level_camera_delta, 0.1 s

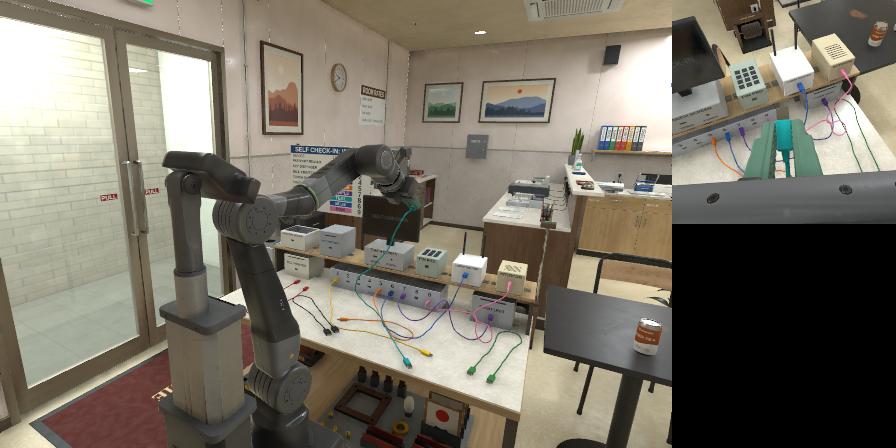R 232 201 1069, 59 60 54, 68 0 -73, 14. Base. Camera 656, 0 24 97, 100 -2 0

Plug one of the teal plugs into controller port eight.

R518552496495503506486 B500500500
